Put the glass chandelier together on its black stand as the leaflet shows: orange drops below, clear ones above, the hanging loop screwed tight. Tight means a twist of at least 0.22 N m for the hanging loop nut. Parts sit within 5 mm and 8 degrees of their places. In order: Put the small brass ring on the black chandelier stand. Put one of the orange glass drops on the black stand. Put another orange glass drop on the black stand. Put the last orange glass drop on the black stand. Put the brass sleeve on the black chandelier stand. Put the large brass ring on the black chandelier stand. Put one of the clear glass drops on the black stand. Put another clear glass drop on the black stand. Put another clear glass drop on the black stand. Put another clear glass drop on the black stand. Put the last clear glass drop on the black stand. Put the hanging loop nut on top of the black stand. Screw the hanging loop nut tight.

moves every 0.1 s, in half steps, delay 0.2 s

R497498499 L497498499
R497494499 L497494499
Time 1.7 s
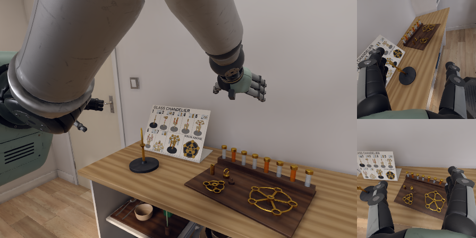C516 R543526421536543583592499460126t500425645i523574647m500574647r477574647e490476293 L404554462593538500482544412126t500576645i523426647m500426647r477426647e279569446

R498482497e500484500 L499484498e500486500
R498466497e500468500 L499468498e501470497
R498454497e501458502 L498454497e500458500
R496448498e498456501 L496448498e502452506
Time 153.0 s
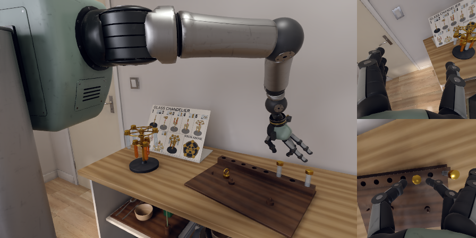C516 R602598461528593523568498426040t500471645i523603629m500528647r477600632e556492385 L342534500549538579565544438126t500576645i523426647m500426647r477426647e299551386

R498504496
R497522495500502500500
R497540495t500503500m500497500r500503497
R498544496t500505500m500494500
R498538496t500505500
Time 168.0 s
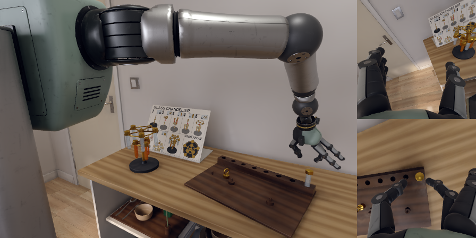C516 R622598441530592524566499425040t500471645i523602629m500528647r477602630e558494373 L343534500549538579565544438126t500576645i523426647m500426647r477426647e299551386

hold
hold
hold
hold
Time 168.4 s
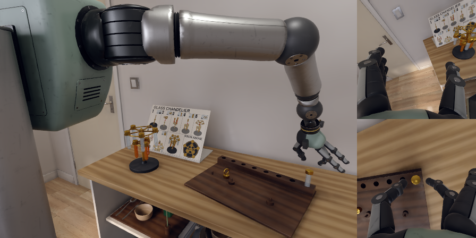C516 R623598440531592524565498424040t500471645i523602629m500528647r477602630e558494374 L342534500549538579565544438126t500576645i523426647m500426647r477426647e299551386

hold
R496496500
hold
hold
R497498499
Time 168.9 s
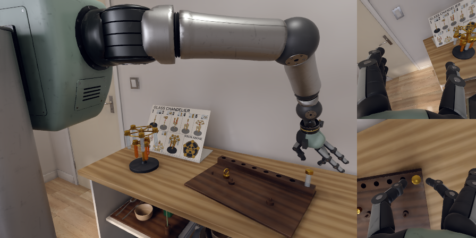C516 R622598441531592524565498424040t500471645i523602629m500528647r477602630e558494373 L342534500549538579565544438126t500576645i523426647m500426647r477426647e299551386

hold
R497508499
R497528499499500498500
R496542497t500503500m500496500r500501499
R499542498t500505500m500494500
R499532498t500505500
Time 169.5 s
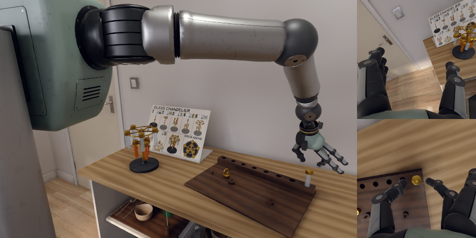C516 R622603441531592524565498424040t500471645i523602629m500528647r477602630e557497376 L342534500549538579565544438126t500576645i523426647m500426647r477426647e299551386

R497520499t500505500m500494500
R496510497t500505500m500494500
Rt500505500m500494500
Rt500505500m500494500
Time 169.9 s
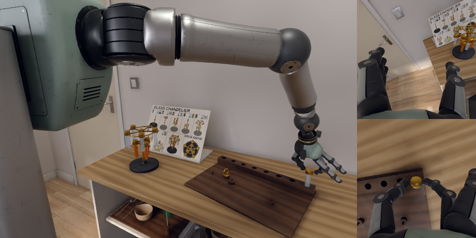C516 R622610441531592524565497424028t500476645i523602629m500521647r477601631e557499379 L342534500549538579565544438126t500576645i523426647m500426647r477426647e299551386

Rt500503499m500495498r500501499
Rt500506498i500496504m500489496r500499501
Rt500509496i500494505m500484493r500495504
Ri500494505m500485494r500493506
